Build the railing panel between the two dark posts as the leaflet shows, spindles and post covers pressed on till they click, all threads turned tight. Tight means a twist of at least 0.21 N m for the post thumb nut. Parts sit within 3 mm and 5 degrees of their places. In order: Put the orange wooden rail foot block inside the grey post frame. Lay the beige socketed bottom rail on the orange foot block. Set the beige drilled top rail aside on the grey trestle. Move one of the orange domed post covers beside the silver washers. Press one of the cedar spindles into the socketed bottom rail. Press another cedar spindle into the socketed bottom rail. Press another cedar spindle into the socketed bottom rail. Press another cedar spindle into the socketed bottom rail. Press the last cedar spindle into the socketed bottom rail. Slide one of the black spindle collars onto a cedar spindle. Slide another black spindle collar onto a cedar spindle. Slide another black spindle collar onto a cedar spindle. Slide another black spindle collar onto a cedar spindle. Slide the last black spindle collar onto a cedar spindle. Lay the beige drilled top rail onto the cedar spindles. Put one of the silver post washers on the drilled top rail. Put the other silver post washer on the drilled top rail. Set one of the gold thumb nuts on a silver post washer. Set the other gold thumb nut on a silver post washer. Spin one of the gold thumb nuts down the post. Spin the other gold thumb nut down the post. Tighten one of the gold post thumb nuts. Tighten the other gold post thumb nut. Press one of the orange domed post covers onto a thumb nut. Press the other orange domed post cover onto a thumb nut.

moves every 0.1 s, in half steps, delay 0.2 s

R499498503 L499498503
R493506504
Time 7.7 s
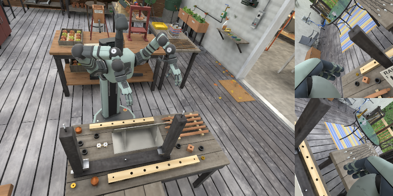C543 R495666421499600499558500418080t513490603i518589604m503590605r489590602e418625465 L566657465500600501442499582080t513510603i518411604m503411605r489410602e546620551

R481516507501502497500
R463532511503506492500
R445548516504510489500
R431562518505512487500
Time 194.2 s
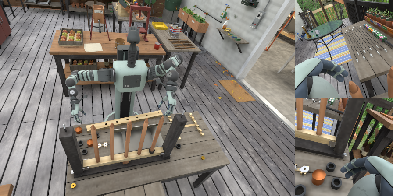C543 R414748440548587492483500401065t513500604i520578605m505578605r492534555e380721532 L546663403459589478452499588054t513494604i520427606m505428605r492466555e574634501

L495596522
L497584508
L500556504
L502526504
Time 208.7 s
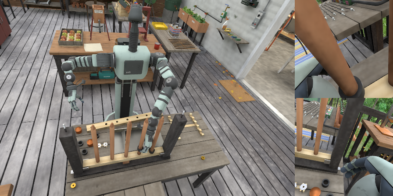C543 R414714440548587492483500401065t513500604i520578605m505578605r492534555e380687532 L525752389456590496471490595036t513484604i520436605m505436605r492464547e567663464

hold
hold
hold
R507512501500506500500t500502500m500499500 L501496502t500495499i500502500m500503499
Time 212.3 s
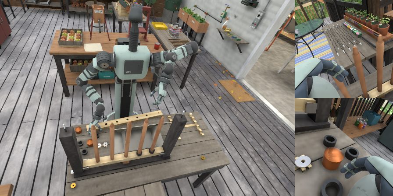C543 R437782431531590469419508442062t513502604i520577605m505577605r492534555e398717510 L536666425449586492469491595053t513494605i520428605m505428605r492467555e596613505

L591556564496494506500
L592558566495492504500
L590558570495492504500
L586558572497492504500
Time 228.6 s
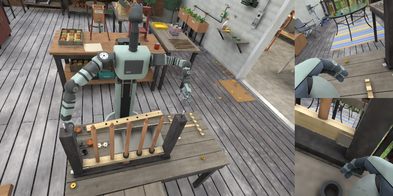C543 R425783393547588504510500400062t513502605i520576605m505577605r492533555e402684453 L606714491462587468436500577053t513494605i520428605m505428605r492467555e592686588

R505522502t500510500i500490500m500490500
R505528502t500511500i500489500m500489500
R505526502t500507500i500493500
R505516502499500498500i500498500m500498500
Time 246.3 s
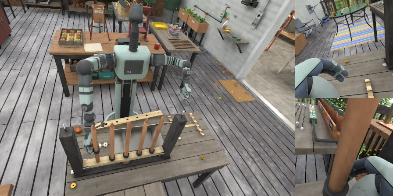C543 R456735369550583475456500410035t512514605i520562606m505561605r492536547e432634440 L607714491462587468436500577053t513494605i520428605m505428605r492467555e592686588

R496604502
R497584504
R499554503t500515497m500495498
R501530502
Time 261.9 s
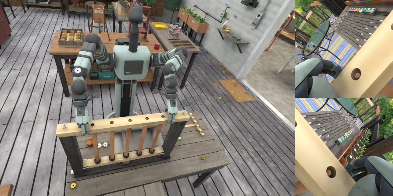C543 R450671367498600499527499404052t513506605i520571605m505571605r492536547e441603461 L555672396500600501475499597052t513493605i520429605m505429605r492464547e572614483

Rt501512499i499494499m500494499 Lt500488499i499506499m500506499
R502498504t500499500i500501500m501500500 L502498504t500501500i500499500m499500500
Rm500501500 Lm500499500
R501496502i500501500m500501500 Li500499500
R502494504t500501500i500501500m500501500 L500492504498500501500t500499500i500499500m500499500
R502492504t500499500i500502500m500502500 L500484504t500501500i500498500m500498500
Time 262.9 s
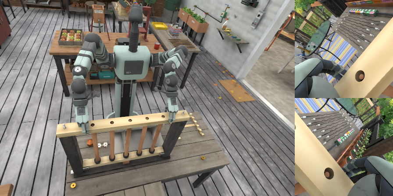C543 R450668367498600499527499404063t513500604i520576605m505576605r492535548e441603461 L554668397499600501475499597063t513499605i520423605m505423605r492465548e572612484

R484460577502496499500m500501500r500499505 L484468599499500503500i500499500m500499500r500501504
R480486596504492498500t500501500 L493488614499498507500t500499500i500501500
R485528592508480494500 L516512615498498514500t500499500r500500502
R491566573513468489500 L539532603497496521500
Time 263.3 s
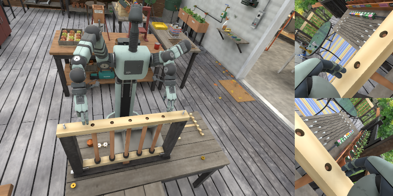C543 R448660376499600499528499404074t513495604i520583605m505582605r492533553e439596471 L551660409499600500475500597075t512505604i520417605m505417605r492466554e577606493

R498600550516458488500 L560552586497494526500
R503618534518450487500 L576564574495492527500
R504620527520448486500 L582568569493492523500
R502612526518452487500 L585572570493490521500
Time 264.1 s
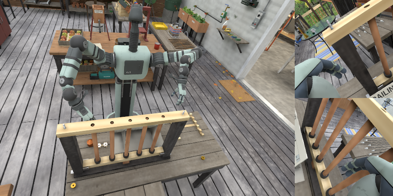C543 R446695397508597522574509434073t513496604i520583605m505582605r492534555e421608460 L575681445470595490466499594073t513504605i520418605m505417605r492466556e616632530

L568572585492484515500
L564572587493482512500e458650605
L559570589494482510500e436612611
R498500501 L559566594496480506500e424578613
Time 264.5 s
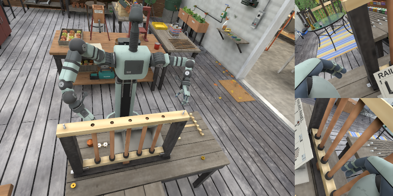C543 R447699398508597525579509439073t513496604i520583605m505582605r492534555e420612457 L591697463460589480455500589073t513504605i520418605m505417605r492466556e619666553

L552556597498478505500e418552605
L545548596499478503500e416532592
L533536577501482502500e432510571
L522522554502488499500e455500544
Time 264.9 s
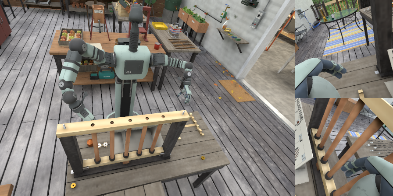C543 R447699398508597525579509439073t513496604i520583605m505582605r492534555e420612457 L603710482459586471443500582073t513504605i520418605m505417605r492466556e603685577

L510510529502494499500e477498522
hold
hold
hold
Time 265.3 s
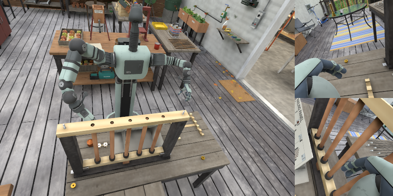C543 R447699398508597525579509439073t513496604i520583605m505582605r492534555e420612457 L607715492461587468437500577073t513504605i520418605m505417605r492466556e592687588

hold
hold
hold
R497500504 L498498501
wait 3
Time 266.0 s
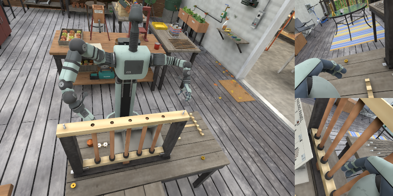C543 R447699398508597525579509439073t513496604i520583605m505582605r492534555e420612457 L607715491461587469437500577073t513504605i520418605m505417605r492466556e592687588

L498500501
R498508501e502510499 L498510501e500512500
R498524501e502526499 L499522503e500526500
R499538503e502540499 L501536502e500538500
R499548503e501546497 L500548500e500544500
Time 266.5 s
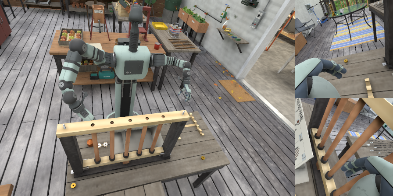C543 R446701398508597525579509439073t513496604i520583605m505582605r492534555e420613457 L607716491461587469437500577073t513504605i520418605m505417605r492466556e592687588

R499554503e500548496 L498554501e496548502
R498548501e500546496 L499548503e496546502
R498538501e500542500 L499538503e500540500
R499540503e500542500 L499540503e500542500
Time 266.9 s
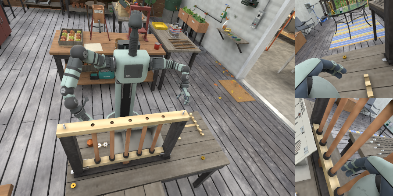C543 R446711398508597525579509439073t513496604i520583605m505582605r492534555e421622456 L607727491461587469437500577073t513504605i520418605m505417605r492466556e592696588

R499538503e500542500 L498540501e502542499
R499542503e500544500 L498542501e500542500
R498540501e500542500 L498538501e502542499
R499540503e500542500 L499540503e500542500
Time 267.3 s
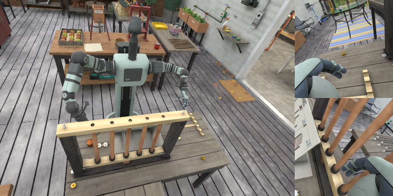C543 R446720398508597525579509439073t513496604i520583605m505582605r492534555e421631456 L607735491461587468437500577073t513504605i520418605m505417605r492466556e592705588

R498540501e502542499 L499540503e500540500
R499540503e502542499 L499540503e500540500
R499536503e501540502 L498534501e502538499
R499524503e499534507 L500524500e505534497
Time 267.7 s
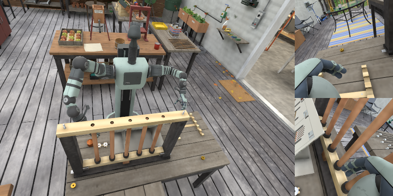C543 R446729398508597525579509439073t513496604i520583605m505582605r492534555e421639456 L607744491461587469437500577073t513504605i520418605m505417605r492466556e592714588

R498510501e500520504 L499512503
Re500506500
hold
hold
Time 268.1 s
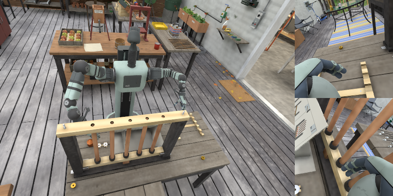C543 R446733398508597525578509439073t513496604i520583605m505582605r492534555e421646457 L607749491461587469437500577073t513504605i520418605m505417605r492466556e592721588

L500500500
hold
Ri499501500m500496500
Rt500498500i497503500m499481495
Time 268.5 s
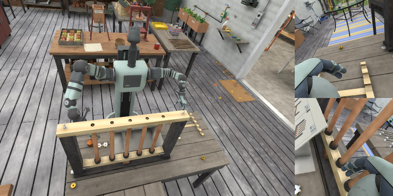C543 R446733398508597525579509439073t513496604i520583605m505582605r492534555e421646457 L607749491461587469437500577073t513504605i520418605m505417605r492466556e592720588

Rt500495499i495505499m499462479
Rt500494499i494505499m500461464
Rt500495499i495503499m500474463
Ri498502499m500491480
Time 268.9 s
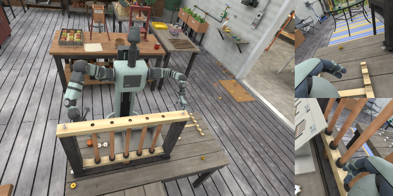C543 R446733398508597525579509439067t513494604i518586605m505562600r492534555e421646457 L607749491461587469437500577073t513504605i520418605m505417605r492466556e592720588

Ri499500500m501498493
Rm500499496
hold
Rm500500497
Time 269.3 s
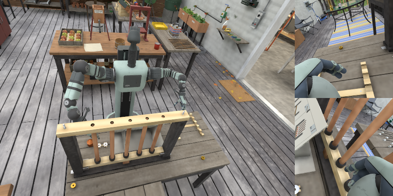C543 R446733398508597525579509439060t513489603i513587604m505537566r492534555e421646457 L607749491461587469437500577073t513504605i520418605m505417605r492466556e592720588

hold
hold
R500516504502494499500t500508502i500497501
R503538510505484496500t500511501i500494501
R503568514511472490500t500514501i500491501
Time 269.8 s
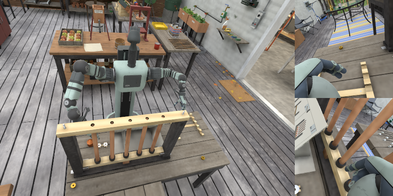C543 R446733398508597525579509439060t513489603i513589604m505537562r492534555e421646457 L607749491461587469437500577073t513504605i520418605m505417605r492466556e592720588

R504592518514460489500t500512500i500490500
R503610521516454488500t500511500i500490500
R505616524518452487500t500505500i500490500
R504612522516456488500t500506500i500494500
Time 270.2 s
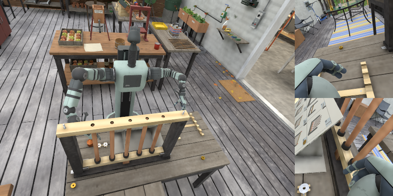C543 R447746401508594533589508455042t513503605i513579605m505537562r492534555e418658449 L607749491461587469437500577073t513504605i520418605m505417605r492466556e592720588

R503608521513462489500t500503500i500495500
R503598516509470491500t500503500i500497500
R503584512508480494500t500513499i500486499m500500498r500500499
R502560508505488496500t500501500i500498500m500500501r500500501
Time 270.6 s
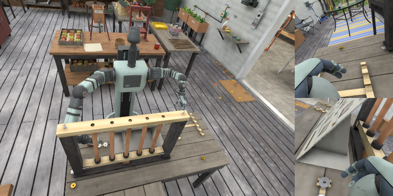C543 R449770405503589546599503487030t513510605i513570605m505537562r492534555e417687440 L607749491461587469437500577073t513504605i520418605m505417605r492466556e592720588

R501538506t500498500m500500501
R502518504m500500501r500500501
hold
Ri499501500
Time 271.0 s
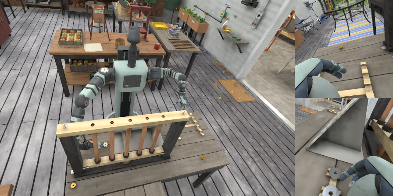C543 R449783407502587550600500498021t513516604i513563605m505537562r492534555e419705440 L607749491461587469437500577073t513504605i520418605m505417605r492466556e592720588

hold
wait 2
R500510504
R499522507
R498530510
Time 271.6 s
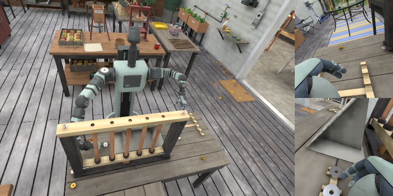C543 R450784407502587549600500497027t513511604i512567605m505537562r492534556e419705440 L607749491461587469437500577073t513504605i520418605m505417605r492466556e592721588

R497526508
R499516507
R500506504
hold
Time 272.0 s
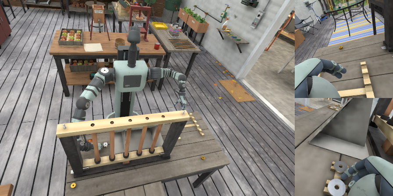C543 R450790409502587550600499497027t513511604i512567605m505537562r492534556e419710440 L607749491461587469437500577073t513504605i520418605m505417605r492466556e592720588

R499502503
Rt500502500i500499500
Rt500506500i500495500
Rt500509500i500491500
hold
Rt500503499i501495499m500500499r500500499
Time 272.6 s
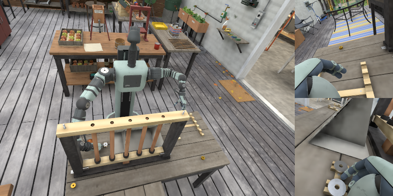C543 R450790409502587549600499497025t513513605i512566605m505537562r492534556e420710440 L607749491461587469437500577073t513504605i520418605m505417605r492466556e592720588

Rt500503499i501494499m500500498r500500498
Ri501494499m500500497r500500497
Rt500502500
Rm500500498r500500498
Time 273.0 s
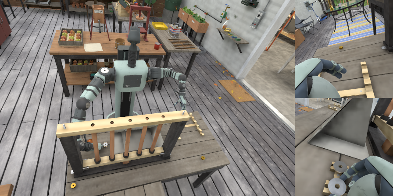C543 R450790408502587549600499497017t513520604i513562605m505537561r492534555e420710440 L607749491461587469437500577073t513504605i520418605m505417605r492466556e592721588

Rm500500498r500501498
hold
hold
R495490504
R495474503501502502500
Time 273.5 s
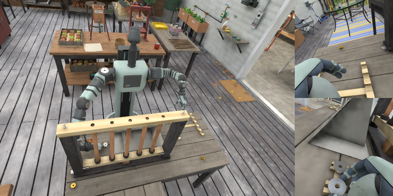C543 R450790408502587549600499497015t513521604i513561605m505537558r492535551e420710440 L607749491461587469437500577073t513504605i520418605m505417605r492466556e592720588

R495448498500508500500t500503500i500497500
R493424495500514500500
R487404491500526500500
R482394486500538500500t500504499i500496499
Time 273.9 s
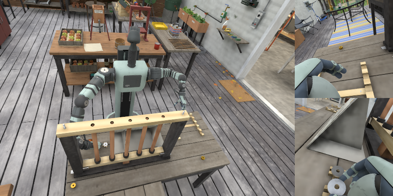C543 R449783408504587549600500493015t513520604i513560605m505537558r492535551e418704440 L607749491461587469437500577073t513504605i520418605m505417605r492466556e592721588

R477388480500550500500
R475388476502556499500
R475386476502558499500
R475388476500558500500
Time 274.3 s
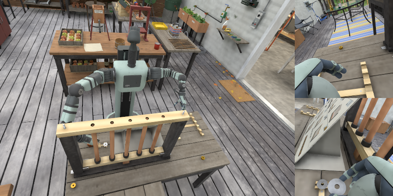C543 R445761404517587546593500464015t513521604i513559605m505537558r492535551e411682443 L607749491461587469437500577073t513504605i520418605m505417605r492466556e592721588

R475386476500558500500
R475386476500558500500
R476386474500558500500
R477386476500558500500
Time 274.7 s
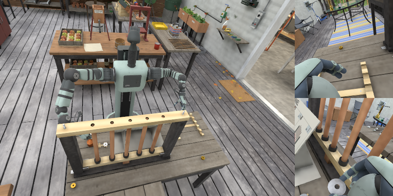C543 R440737399535587535570500429015t512521604i512559605m505537558r492535551e405661455 L607749491461587469437500577073t513504605i520418605m505417605r492466556e592720588

R477386476500558500500
R476388478498556501500
R475388476498558501500
R475386476501558502500
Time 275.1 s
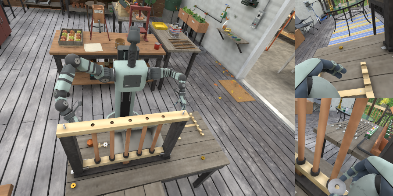C543 R435714393546587517534500406015t512521604i512559605m505537558r492535551e404645469 L607749491461587469437500577073t513504605i520418605m505417605r492466556e592720588

R478386477501558502500e570440544
R478386477500558500500e599442530
R478386477500560500500e604452523
R480388477500558500500e591466518
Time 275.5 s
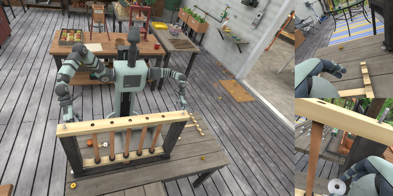C543 R431693388549587499497500400015t512521604i512559605m505537558r492535551e413632481 L607748491461587469437500577073t513504605i520418605m505417605r492466556e593720588

R478390473500558500500
R480398468500556500500
R485416456500550500500
R494438443500542500500
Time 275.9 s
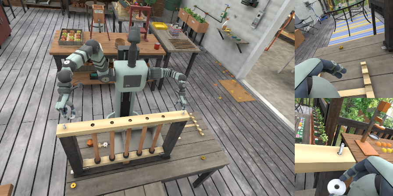C543 R426666381542587476452499412015t512521604i512559605m505537558r492535551e432624485 L607749491461587469437500577073t513504605i520418605m505417605r492466556e593720588

R503470434498528501500
R509494436498514501500
R506506453500506500500
R502508472
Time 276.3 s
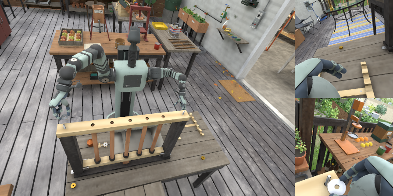C543 R426656368534587465431499428015t512521604i512559605m505537558r492535551e440627476 L607749491461587469437499577073t513504605i520418605m505417605r492466556e593721588

R501504488498500501500
hold
hold
hold
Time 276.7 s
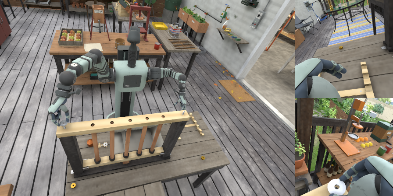C543 R427657362534587465430498429015t512521604i512559605m505537558r492535551e440631469 L607749491461587469437500577073t513504605i520418605m505417605r492466556e592721588

R496500502496500495500
R495502503490500494500
R495506504490500494500
R495508504492500493500
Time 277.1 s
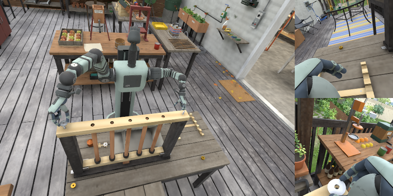C543 R427657362535586463430498429015t512521604i512559605m505537558r492535551e440631469 L607749491461587469437499577073t513504605i520418605m505417605r492466556e592721588

R496510502
R498512501
R498518501
R499522503
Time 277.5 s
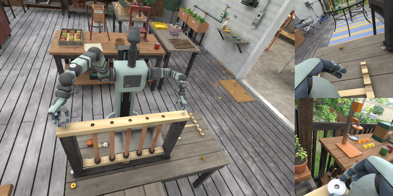C543 R427659362538583459430497429015t512521604i512559605m505537558r492535551e438629472 L607749491461587469437500577073t513504605i520418605m505417605r492466556e592721588

R497522504
R497518504
R498510501
R498504501
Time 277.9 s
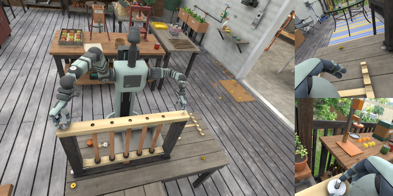C543 R427663362538583459430497429015t512521604i512559605m505537558r492535551e439629472 L607749491461587469437500577073t513504605i520418605m505417605r492466556e592721588

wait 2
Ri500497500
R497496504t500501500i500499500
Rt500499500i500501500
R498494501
